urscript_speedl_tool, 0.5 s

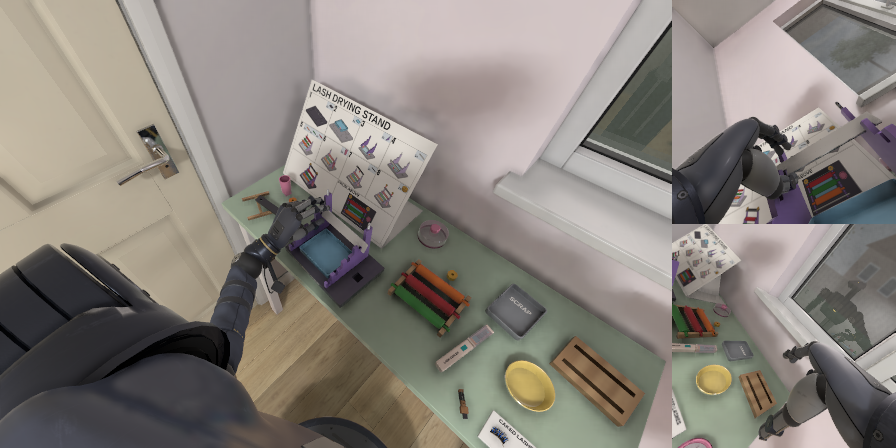R 454 474 20, 8 94 33, 21 -34 92, 96, tips 15 -12 123, 24 105 125, 7 107 126, -10 40 65, -21 39 60. L -37 596 505, 77 24 59, -18 97 -16, 34, tips 14 -22 125, 24 -71 126, 6 -71 125, -10 -40 65, -21 -39 59. Base. Head 33 51. Camera 702, 0 78 62, 100 0 0

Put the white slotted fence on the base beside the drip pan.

speedl(in_tool([0.000, 0.000, 0.000, 0.00, 0.00, 0.00]), a=5) # right
rq_move(0) # right
set_thumb([0.000, 0.000, 0.000]) # right
set_index([0.000, 0.000, 0.000]) # right
set_middle([0.000, 0.000, 0.000]) # right
set_ring([0.000, 0.000, 0.000]) # right
set_little([0.000, 0.000, 0.000]) # right
speedl(in_tool([0.030, -0.012, 0.003, -0.66, -0.03, -0.02]), a=5) # left
rq_move(163) # left
set_thumb([0.000, 0.000, 0.000]) # left
set_index([0.000, 0.000, 0.000]) # left
set_middle([0.000, 0.000, 0.000]) # left
set_ring([0.000, 0.000, 0.000]) # left
set_little([0.000, 0.000, 0.000]) # left
set_base([0.000, 0.000, 0.000])
set_head([0.00, 0.00])
